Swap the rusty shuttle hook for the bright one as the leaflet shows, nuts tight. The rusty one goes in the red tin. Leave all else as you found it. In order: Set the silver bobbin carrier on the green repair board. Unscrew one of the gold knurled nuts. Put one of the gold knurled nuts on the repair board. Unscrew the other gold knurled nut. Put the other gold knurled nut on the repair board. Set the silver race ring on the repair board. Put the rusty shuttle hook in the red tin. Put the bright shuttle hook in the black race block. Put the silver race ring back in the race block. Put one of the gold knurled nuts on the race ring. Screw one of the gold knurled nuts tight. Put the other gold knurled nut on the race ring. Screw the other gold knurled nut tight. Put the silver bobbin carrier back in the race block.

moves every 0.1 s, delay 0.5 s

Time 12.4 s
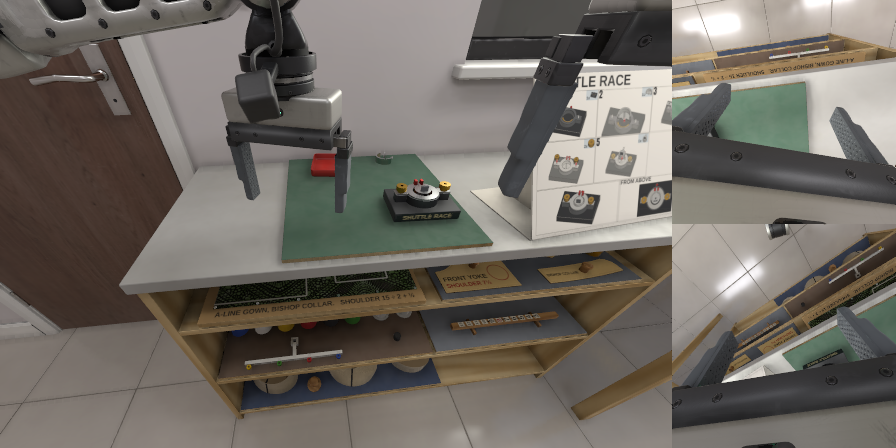C539 R547526287500600500403500526110e602484242 L487547319500600500403500526110e417504306 E514539

hold
R500498500 L500498500
R500493500e500493500 L500493500e500493500
R500485500e500484500 L500485500e500484500
R500479500e500479500 L500479500e500479500
R500475500e499478500 L500475500e501478500
R500475500e499479500 L500475500e501478500
R500478500e500480500 L500478500e500479500
R500481500e500480500 L500480500e500480500
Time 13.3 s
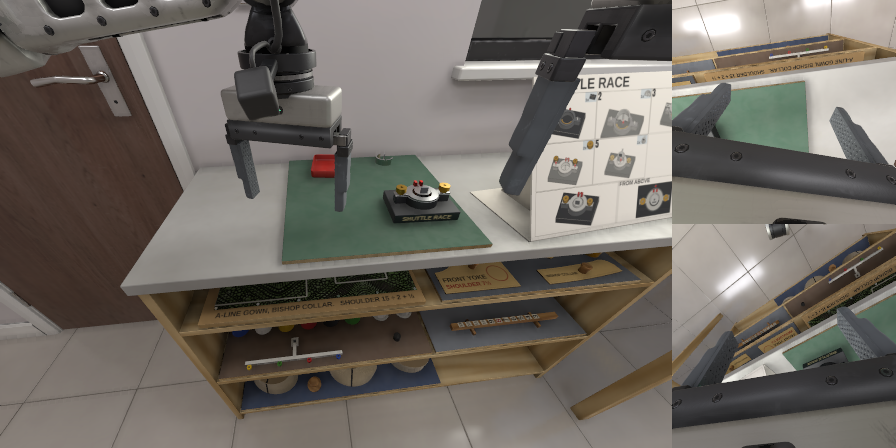C539 R547523287500600500403500526110e602481242 L487544319500600500403500526110e417501306 E514539

R500481500e500480500 L500481500e500480500
R500480500e500480500 L500480500e500480500
R500480500e500480500 L500481500e500480500
R500480500e500480500 L500480500e500480500
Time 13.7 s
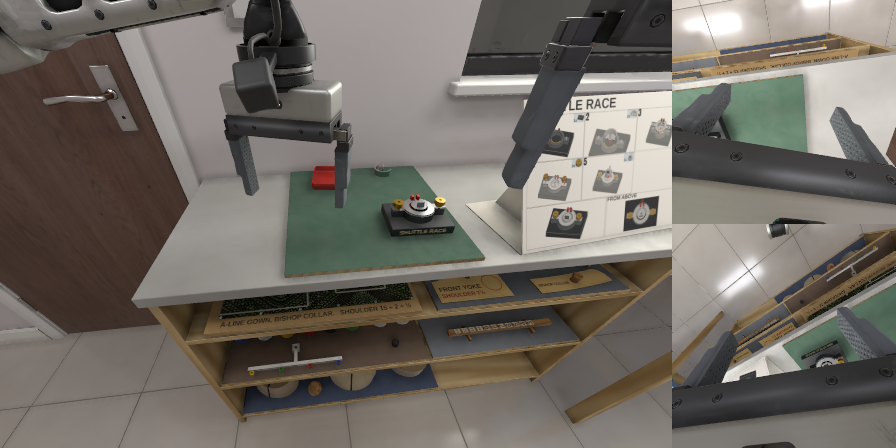C539 R547522288500600500403500525110e602482244 L487543320500600500403500525110e417502307 E514539

R500481500e500480500 L500481500e500480500
R500482500e501480500 L500482500e500481500
R500486500e502481500 L500486500e499482501
R500493500 L500493500
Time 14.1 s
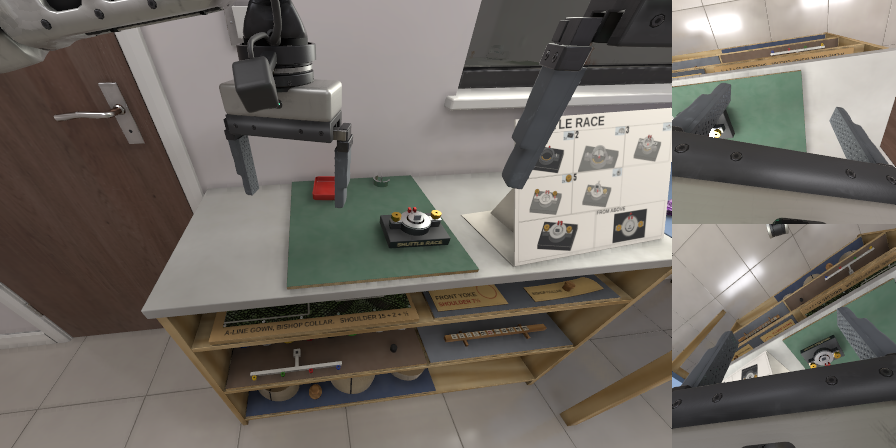C539 R547522289500600500403500524110e602483245 L486543320500600500403500524110e416502306 E514539

hold
hold
R500499500
hold
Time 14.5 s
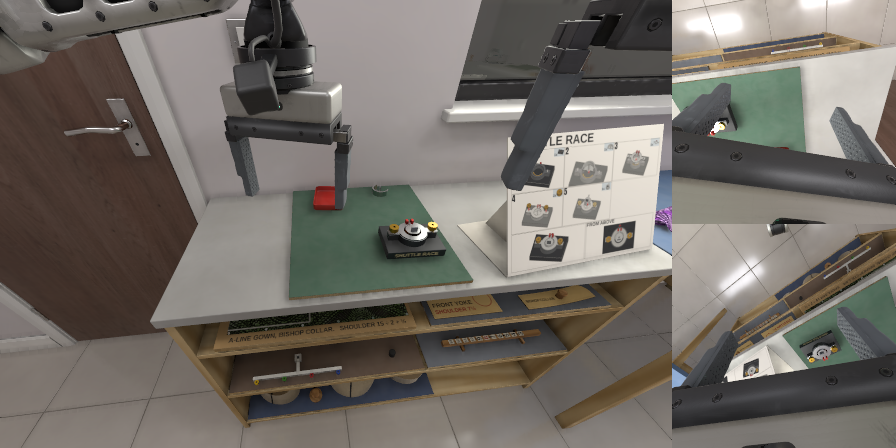C538 R547519288500600500403500524110e602479244 L486540319500600500403500524110e416499305 E514539

hold
B501500496
B504500488
B509500476
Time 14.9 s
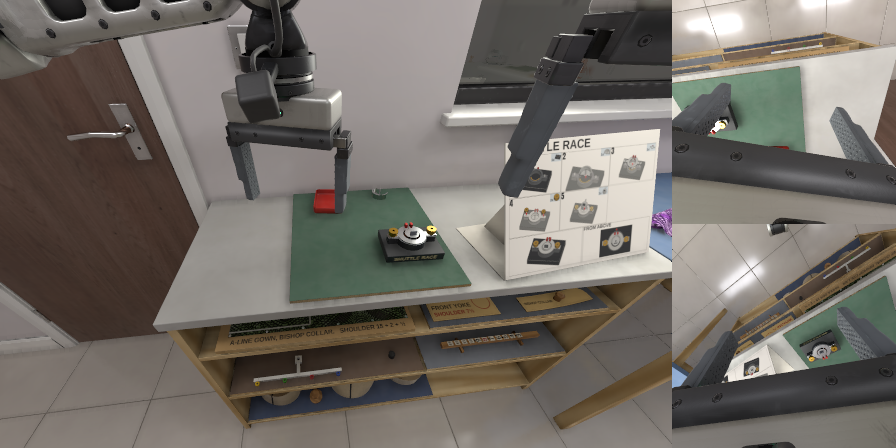C538 R547523284500600500403500525110e602481239 L487544316500600500403500525110e416501303 E514539

B513500465
L501500501 B516499454
R501500500 L501500500 B519499445
B522499438
R501500500 L501500500 B524499432
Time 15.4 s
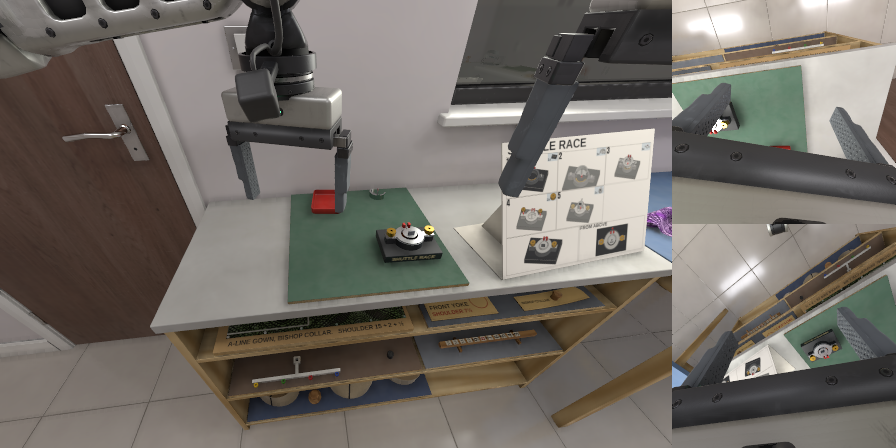C538 R548523284500600500403500526110e603481239 L487543316500600500403500526110e417501304 E514539

B526498427
B527498424
L501500500 B527498422
B527498423
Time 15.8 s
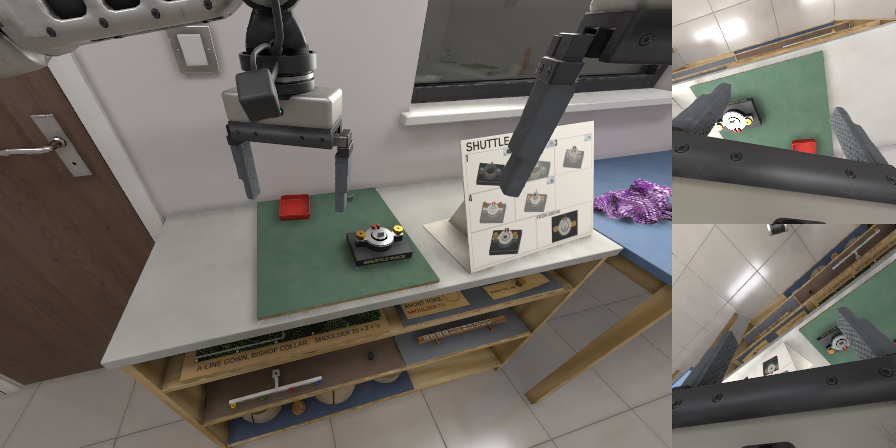C539 R551525288500600500404500529110e606483240 L492546322500600500404500529110e424503316 E514539

B526498425
B525498429
B523498435
B520499442
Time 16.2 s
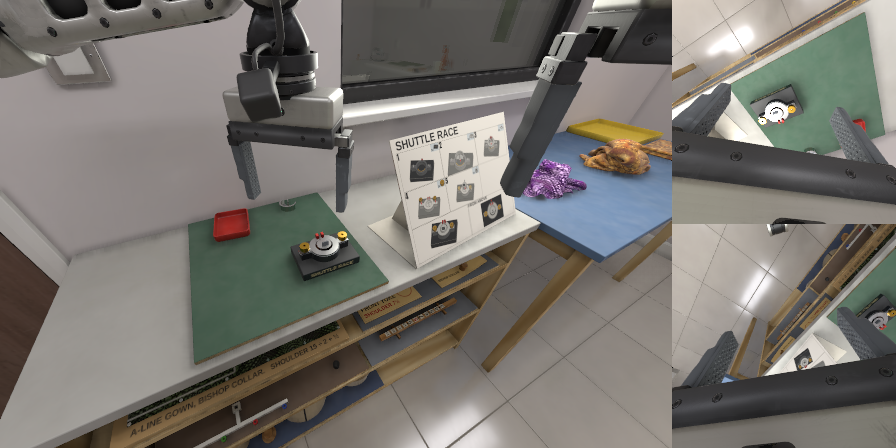C539 R550525290500600500404500528110e605483244 L491546323500600500404500528110e420503312 E514539

B517499450
B514500460
B511500471
R499500500 L499500500 B507500482
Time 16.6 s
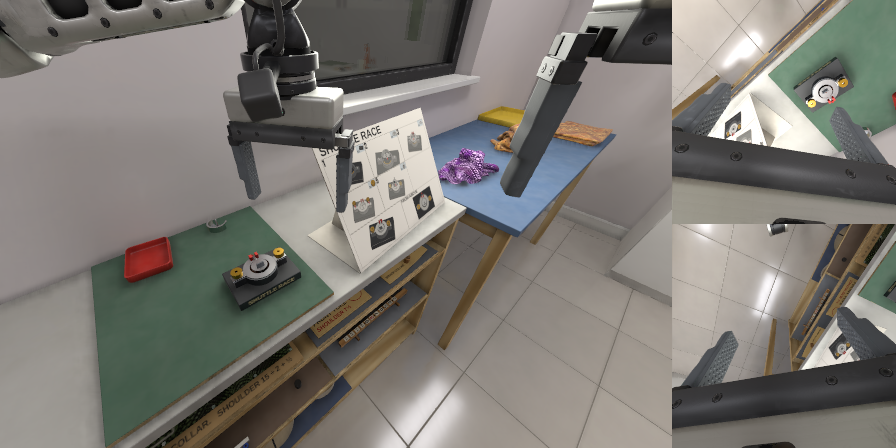C538 R549523288500600500404500527110e604481242 L489544320500600500404500526110e419501308 E514539

B502500492
R499500500 L498500499
hold
hold
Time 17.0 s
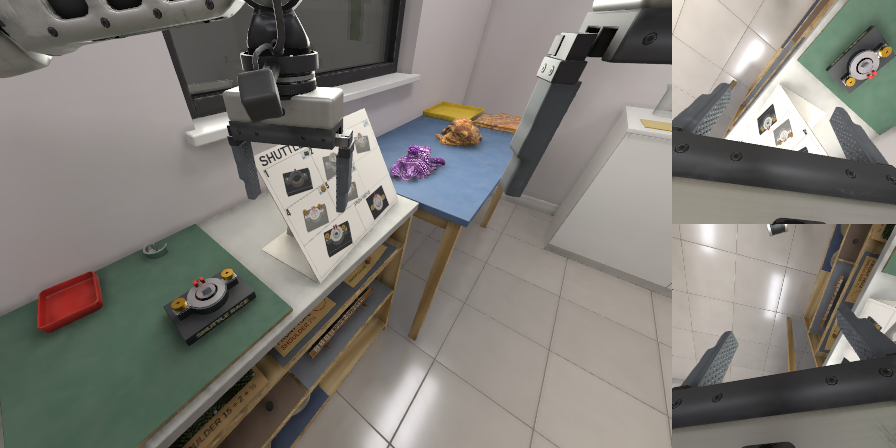C539 R548525288500600500403500526110e603483243 L488546320500600500403500526110e417503307 E514539

L501500501
hold
hold
E502500
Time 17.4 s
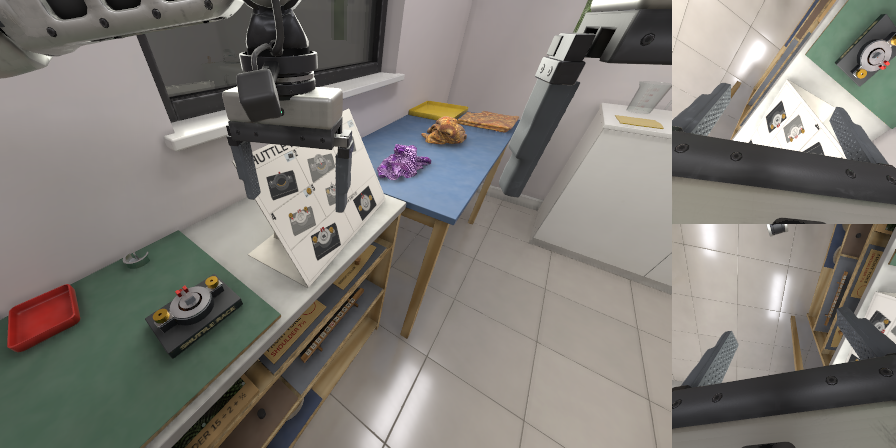C539 R547525288500600500403500525110e603483244 L487546320500600500403500525110e417503307 E514539

E518503
E548507
E582512
E608516
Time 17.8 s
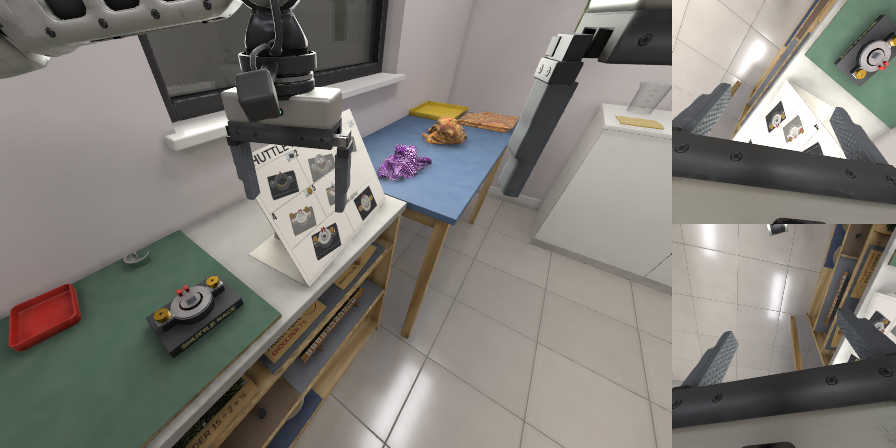C539 R547525289500600500403500525110e603483245 L487546320500600500403500525110e417503307 E514539

E618518
E609516
E582512
hold
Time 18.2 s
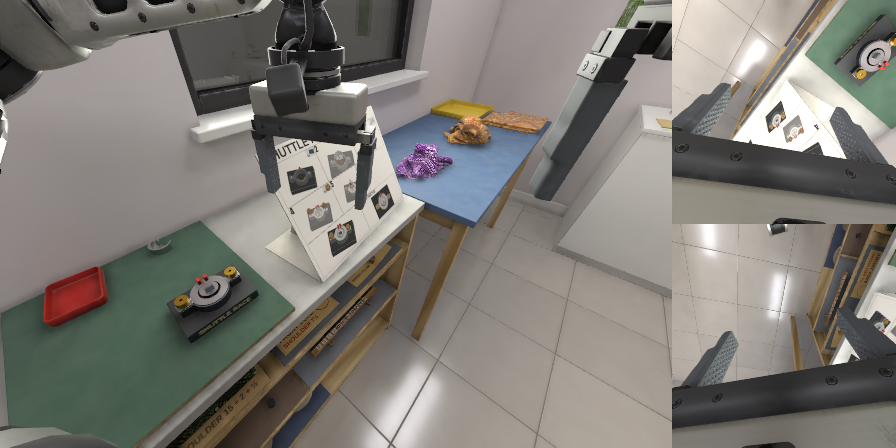C539 R553525284500600500405500532110e605483236 L495546320500600500405500532110e424503312 E521540

hold
hold
hold
hold
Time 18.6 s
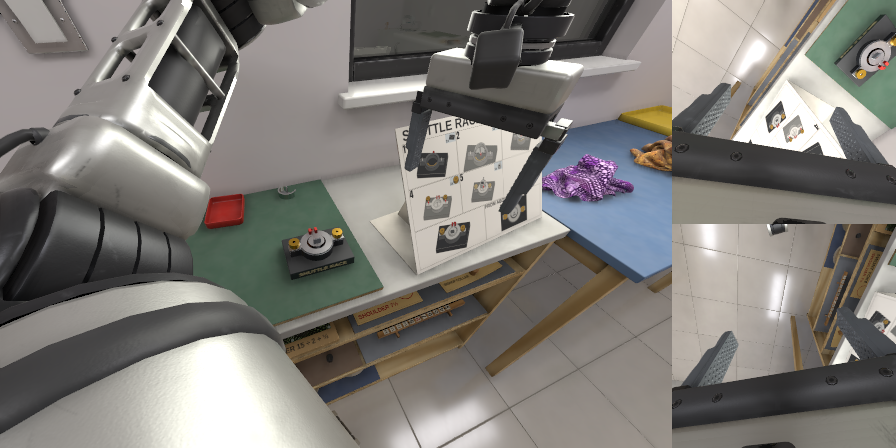C543 R566524256500600500429500570110e592482190 L530545313500600500429500570110e463502338 E548544

hold
hold
L495505505500491500460
L489511510500481500460
L482517516500471500460
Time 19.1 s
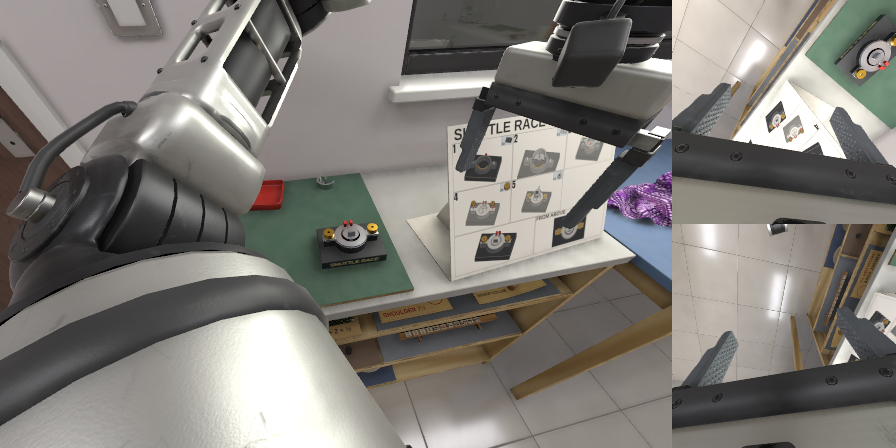C545 R574524244500600500442500582110e588482174 L548545307500600500442500582110e486502342 E555545

L477521520500463500460
L474524522500457500460e465511508
L472526524500455500488e463512506
L472526524500454500500
L472526524500454500500
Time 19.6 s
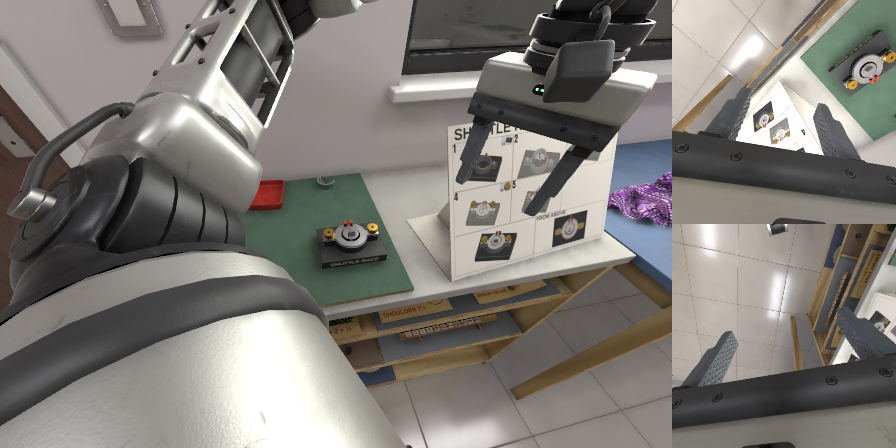C545 R574524244500600500442500582110e588482174 L544549311500600500423500564065e481504345 E555545

L473526524500454500500
L473526524500454500500
L472526524500453501500
L473526523500453501500
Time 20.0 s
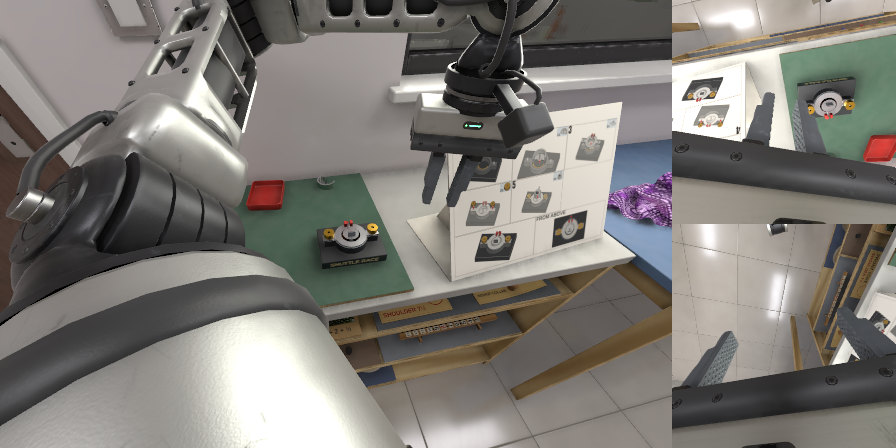C545 R574524244500600500442500582110e588482174 L533559320500600500401500511022e469508347 E555545

L476526521500454500500
L479526519501454500500
L483525515501456500500
L488523511500459500500
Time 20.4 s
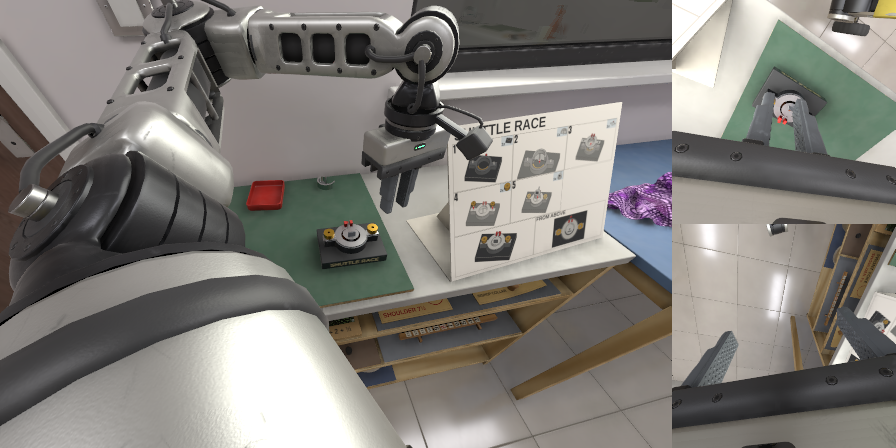C545 R574524244500600500442500582110e588482174 L520572332500600500423500437022e449520347 E555545

L493518506500468500500
L497512502500478500500
L500506500500489500500
hold
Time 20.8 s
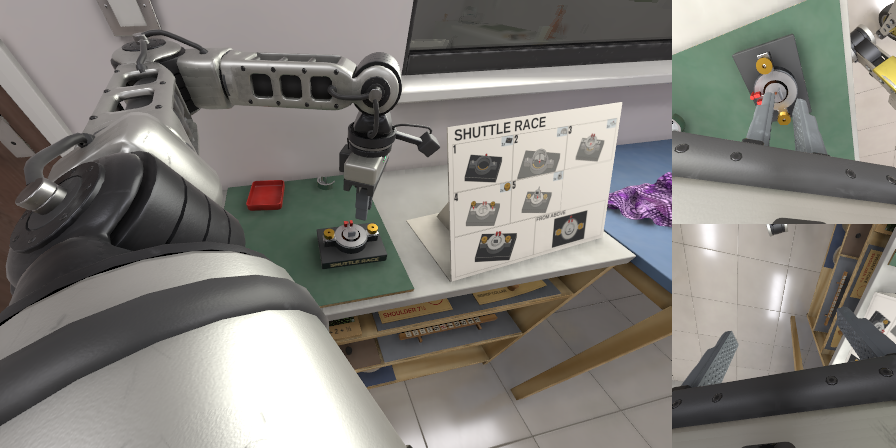C545 R574524244500600500442500582110e588482174 L511582339500600500473500404022e440527345 E555545

hold
hold
L498506498
L497513497
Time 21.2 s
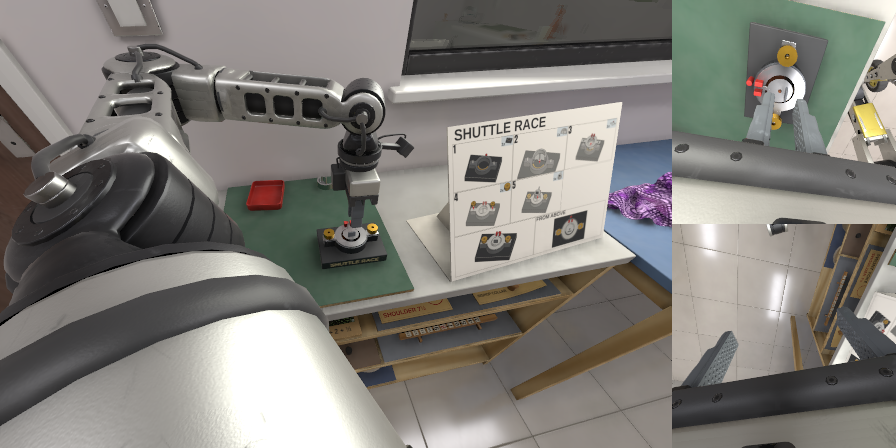C545 R574524244500600500442500582110e588482174 L509589341500600500516500401022e436530343 E555545

L497516498
L498514499
L499512499
L500510499
L500506500
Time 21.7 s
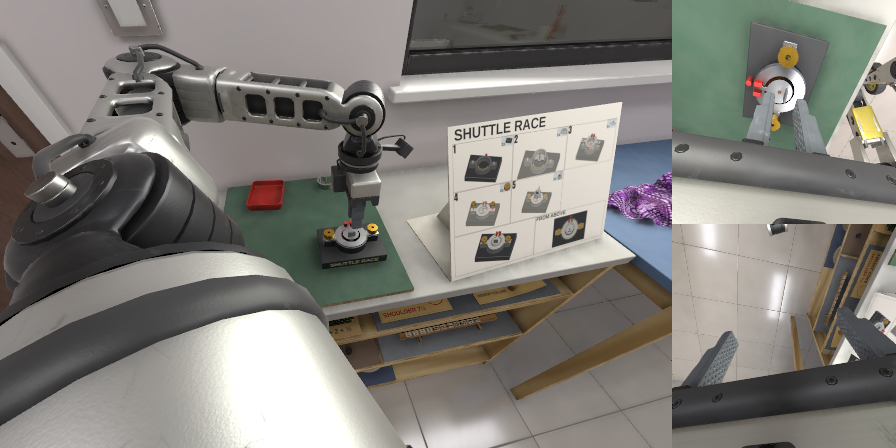C545 R574524244500600500442500582110e588482174 L508590341500600500516500401022e436530343 E555545

hold
hold
L500500500500499500478
hold
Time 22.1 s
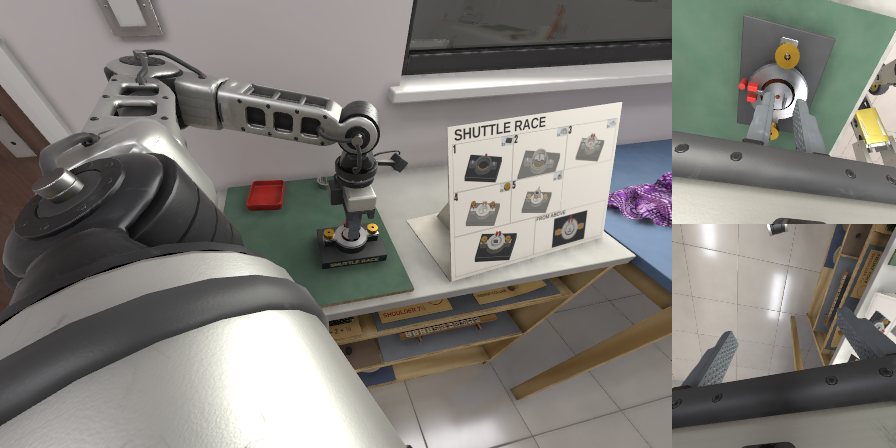C545 R574524244500600500442500582110e588482174 L507597340500600500516500401022e436531343 E555545

hold
hold
L500498500
L500489500
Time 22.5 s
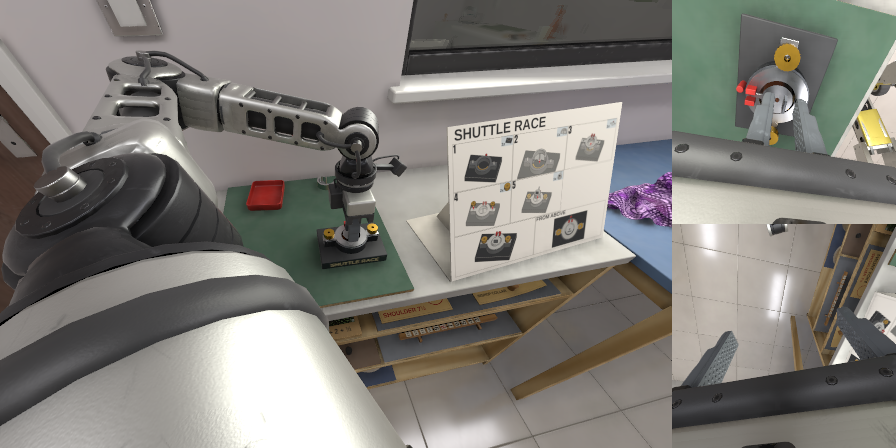C545 R574524244500600500442500582110e588482174 L507598340500600500516500401017e436531343 E555545

L500479500
L499473501
L496473505
L487481518
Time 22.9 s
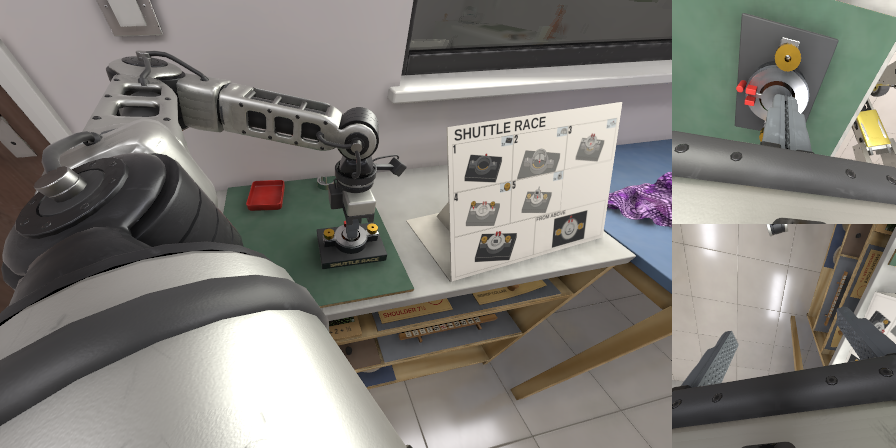C545 R574524244500600500442500582110e588482174 L507598340500600500517500401001e436531343 E555545

L476491531
L470498538e478511485
Re500502500 L469500540e482513487
L469500541e486511489
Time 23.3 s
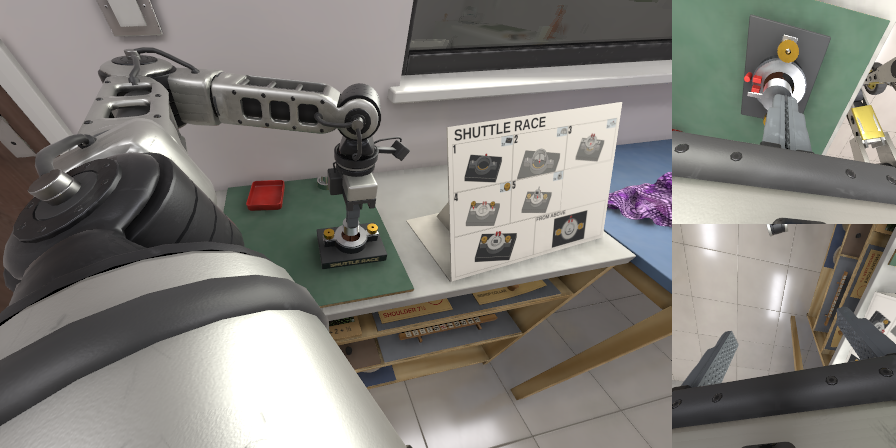C545 R574524244500600500442500582110e588482174 L507589341500600500517500401001e435530342 E555545

L470500540e491508492
L470505539
L473510535
L481520524
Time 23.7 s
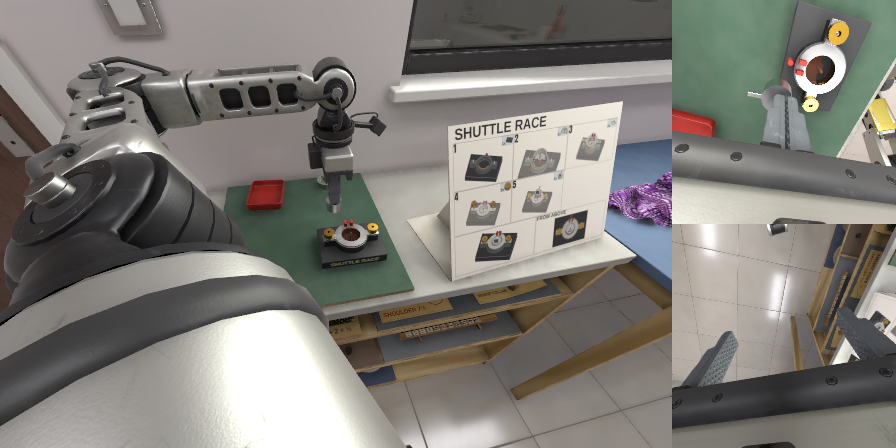C545 R574524244500600500442500582110e588482174 L495585357500600499517499401001e426534336 E555545

L491529513
L497533505
L499531502501501500500
L500523500
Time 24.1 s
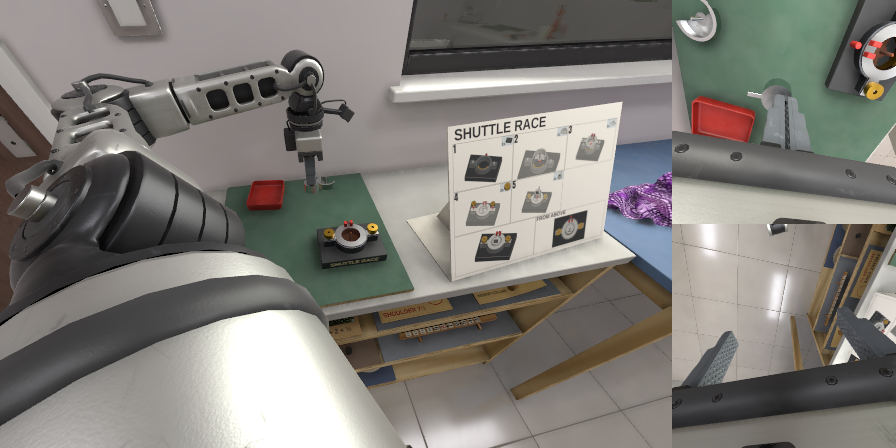C545 R574524244500600500442500582110e588482174 L483586372501600499517499401001e423537334 E555545

L500515499
L500507499
L500502500
hold
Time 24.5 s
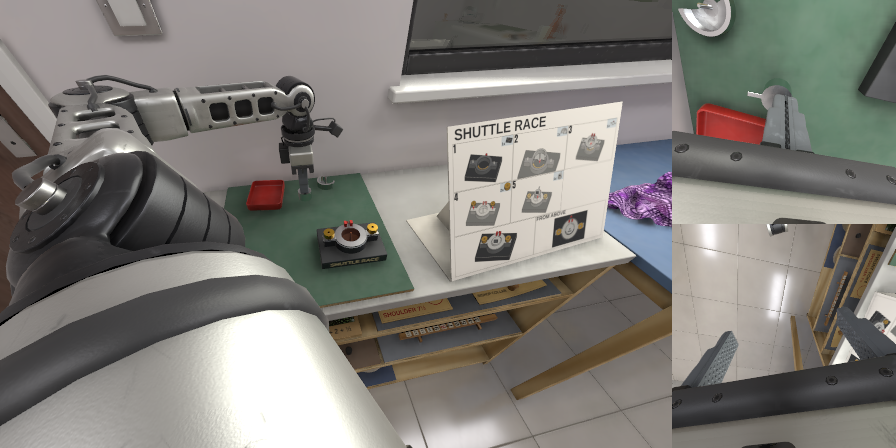C545 R574524244500600500442500582110e588482174 L479599377500600500517500401001e422537334 E555545

hold
L501500500500500500519
L501498500
L500488500
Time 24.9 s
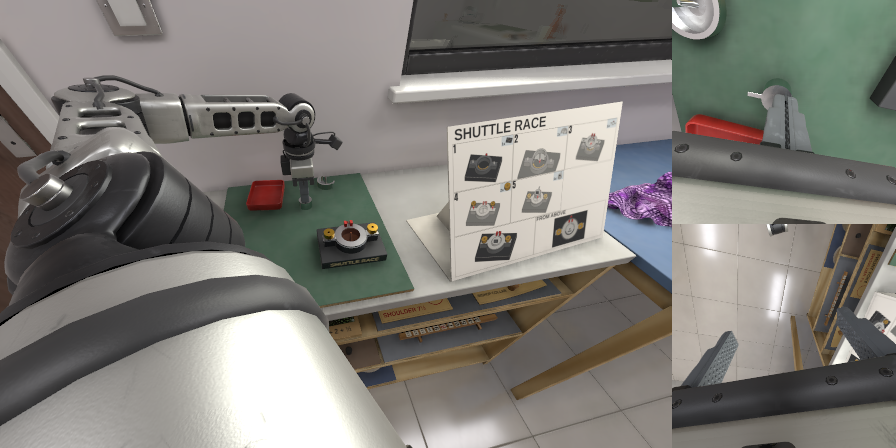C545 R574524244500600500442500582110e588482174 L479605377500600500516500401001e423536334 E555545

L500478498500503500512
L503474492500516500500
L507475486500530500500e496505496
L509483480500541501500e498504498
L510492478499546501500e499502499
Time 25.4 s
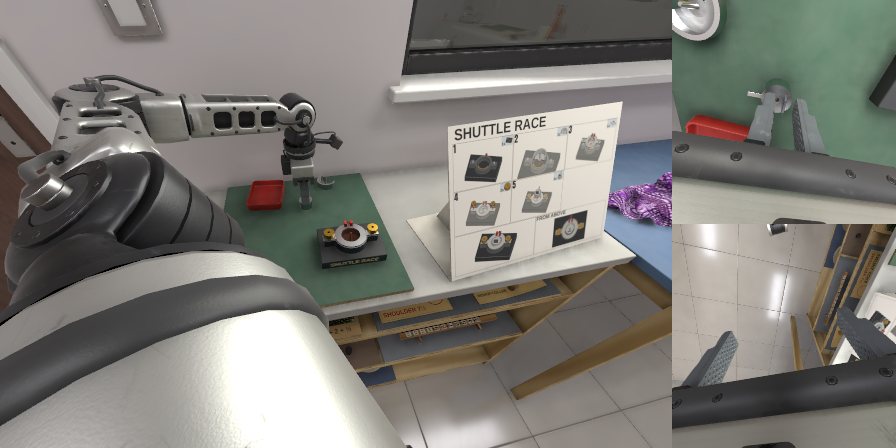C545 R574524244500600500442500582110e588482174 L480604377500600500516500401020e423536334 E555545

L510498477499548500500
L511500477499549500500
L510501476500549500500
L511500476500549500500
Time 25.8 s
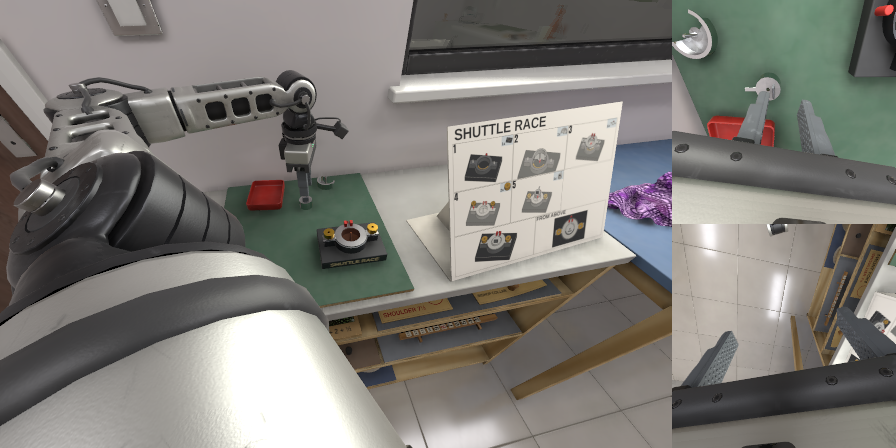C545 R574524244500600500442500582110e588482174 L482592371500600501476501403032e421538332 E555545

L510500477500549500500e502500501
L511500477499549500500e502501502
L511500477499549500500e503500503
L510500476500549500500
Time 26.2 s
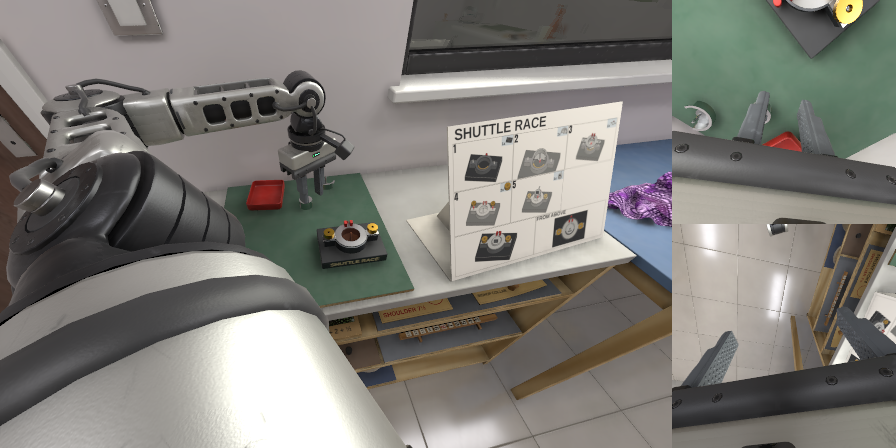C545 R574524244500600500442500582110e588482174 L486592362500600500422500437032e421538332 E555545

L510500477500547500500
L509500479500543500500
L507502484499534500500
L505503490499523500500
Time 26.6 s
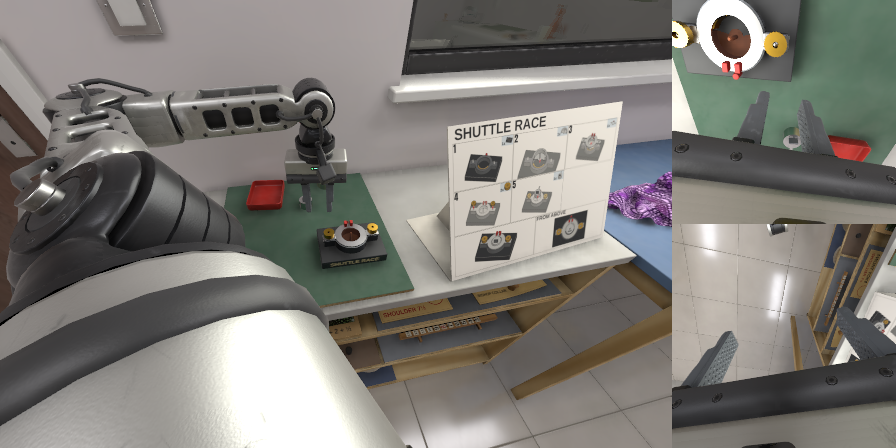C545 R574524244500600500442500582110e588482174 L491592352500600500400500506032e421537333 E555545

L503502495500511500500
hold
L500500500500500500500
hold
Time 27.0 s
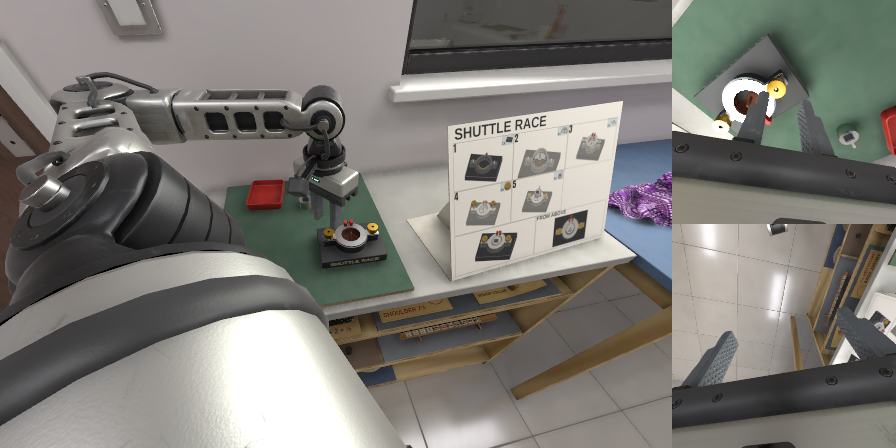C545 R574524244500600500442500582110e588482174 L495592342500600500430500571032e423535335 E555545

L500500500500501500500
L499502500500506500500
L499505500500512500500
L500508500500514500500
L500510501500512500500
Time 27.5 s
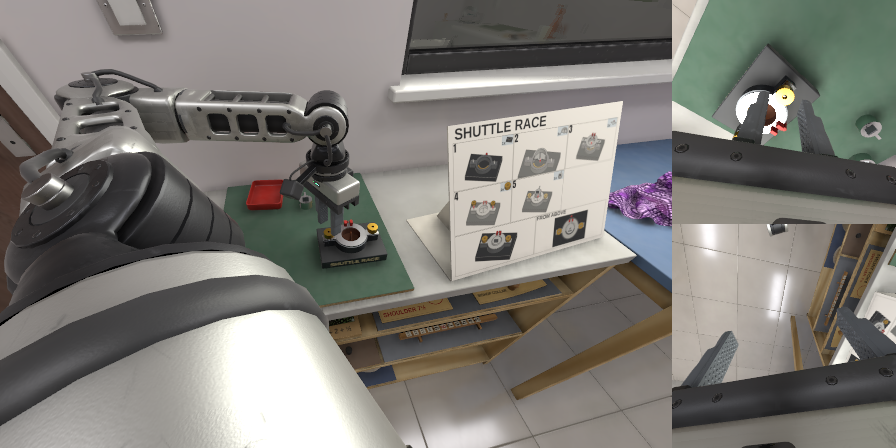C545 R574524244500600500442500582110e588482174 L496592340500600500437500578032e424535335 E555545

L500511501500507500500
L500510500500503500500
L500506499
hold
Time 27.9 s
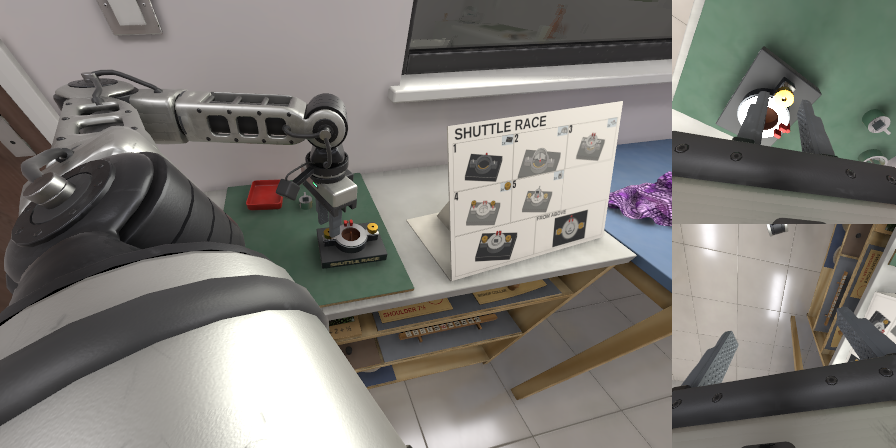C545 R574524244500600500442500582110e588482174 L496594340500600500447500585032e424535335 E555545

L500500500
L500500501500500500467
hold
L500500500
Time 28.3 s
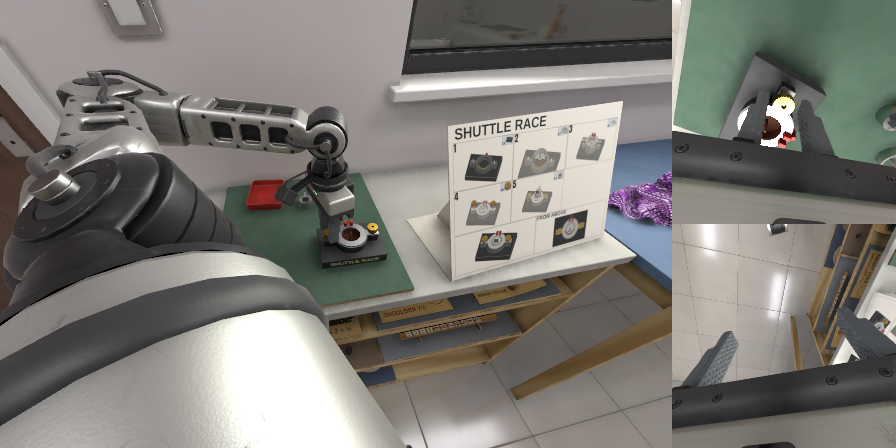C545 R574524244500600500442500582110e588482174 L496598340500600500456500590032e424535335 E555545

hold
L500500500500496500500
L500500500500477500500
L500500500500456500500
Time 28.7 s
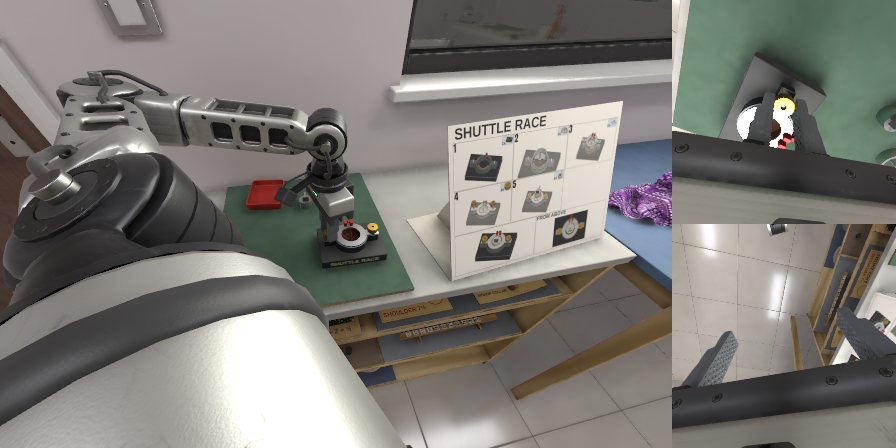C545 R574524244500600500442500582110e588482174 L496598340500600500456500590020e424535335 E555545

L500500500500447500500e500502499
L500500500500445500500
L500500500500445500500
L500500500500445500500
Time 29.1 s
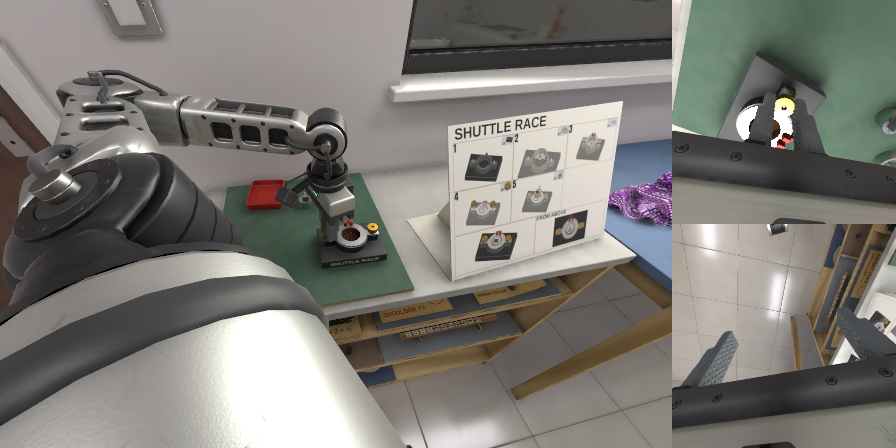C545 R574524244500600500442500582110e588482174 L496598340500600500443500582019e424535335 E555545

L500500500500445500500
L500500500500445500500
Re501500500 L500500500500444500500e500503500
L501500500500444500500
